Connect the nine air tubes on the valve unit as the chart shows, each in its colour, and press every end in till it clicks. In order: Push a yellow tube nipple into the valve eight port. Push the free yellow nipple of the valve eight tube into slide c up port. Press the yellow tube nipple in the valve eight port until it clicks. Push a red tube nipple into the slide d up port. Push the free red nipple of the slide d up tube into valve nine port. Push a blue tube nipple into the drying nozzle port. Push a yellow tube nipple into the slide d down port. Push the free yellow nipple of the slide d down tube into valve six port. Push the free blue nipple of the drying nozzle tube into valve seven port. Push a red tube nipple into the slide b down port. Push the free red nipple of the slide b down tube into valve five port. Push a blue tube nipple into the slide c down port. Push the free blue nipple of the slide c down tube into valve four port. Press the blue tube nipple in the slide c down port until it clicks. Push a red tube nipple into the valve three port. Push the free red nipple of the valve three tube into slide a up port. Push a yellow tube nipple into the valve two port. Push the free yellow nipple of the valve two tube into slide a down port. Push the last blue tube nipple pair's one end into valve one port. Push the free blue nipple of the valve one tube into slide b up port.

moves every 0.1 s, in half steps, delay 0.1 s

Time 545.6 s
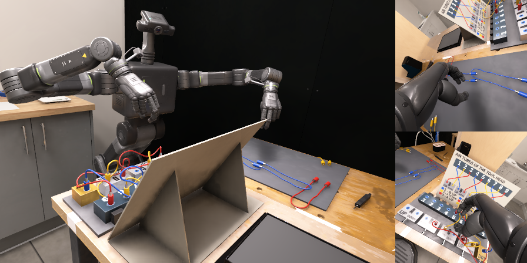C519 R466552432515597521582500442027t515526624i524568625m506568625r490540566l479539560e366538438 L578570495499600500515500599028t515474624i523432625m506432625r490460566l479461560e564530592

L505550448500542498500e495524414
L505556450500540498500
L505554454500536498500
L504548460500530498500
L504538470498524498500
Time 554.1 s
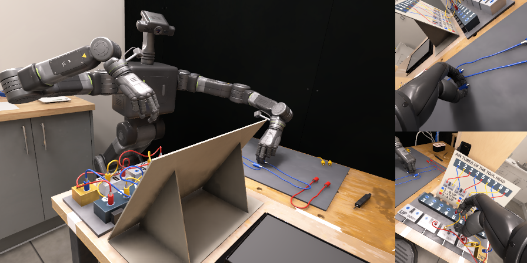C519 R466552432515597521582500442027t515526624i524568625m506568625r490540566l479539560e366538438 L579604482500600501559500581009t515467624i523443625m506442625r490458556l478458551e561549567

hold
hold
hold
hold
hold
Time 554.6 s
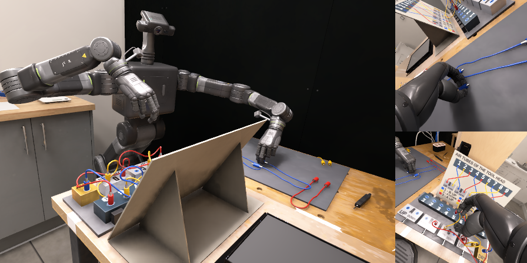C519 R466552432515597521582500442027t515526624i524568625m506568625r490540566l479539560e366538438 L579604482500600501559500581009t515467624i523443625m506442625r490458556l478458551e561549567

hold
hold
hold
hold
hold
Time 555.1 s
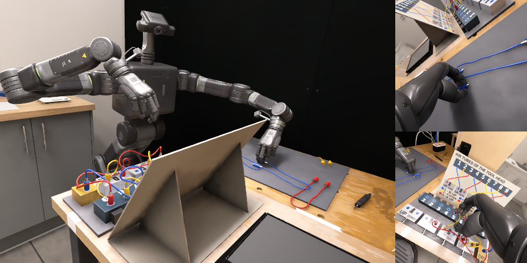C519 R466552432515597521582500442027t515526624i524568625m506568625r490540566l479539560e366538438 L579604482500600501559500581009t515467624i523443625m506442625r490458556l478458551e561549567

hold
hold
hold
L500468502
L496436502
